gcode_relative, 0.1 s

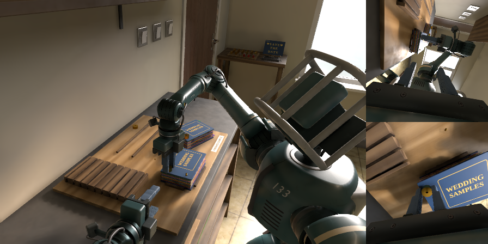R 387 -181 76, 0 0 -100, -62 -79 0, 22. L 432 38 138, -41 -90 -17, -7 -16 99, 50. Base. Camera 419 540 625, -9 -88 -47, -100 8 4

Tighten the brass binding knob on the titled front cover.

T1 G91 G1 X0.0 Y0.0 Z0.0 A0.0 B0.0 C0.0 S37.4
